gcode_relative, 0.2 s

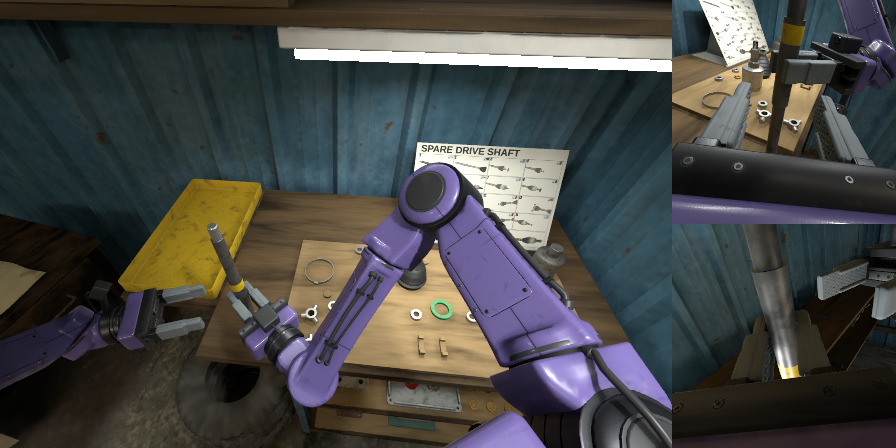R 491 13 200, 93 36 0, -36 93 0, 25. L 505 96 189, -16 -99 0, -99 16 0, 62. Base. Head -23 45. Camera 126 -32 713, 65 -28 -71, -40 -92 0

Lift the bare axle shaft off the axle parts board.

T1 G91 G1 X0.5 Y0.7 Z-5.1 A0.0 B-0.5 C0.0 S1.4
